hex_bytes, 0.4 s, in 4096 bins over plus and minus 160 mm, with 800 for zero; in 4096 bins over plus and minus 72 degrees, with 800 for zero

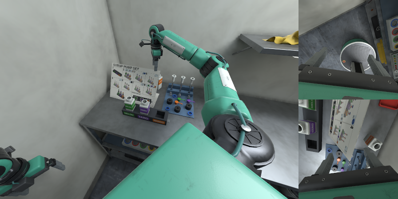R 41 331 680, -1 100 -1, -9 1 100, 82. L -422 512 64, 0 100 0, 77 0 64, 110. Base. Head -40 44. Camera 631, 0 70 71, 100 0 0

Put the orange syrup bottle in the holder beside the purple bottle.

6CBADD8057F6800A2141C800800800800800800000800800800800800
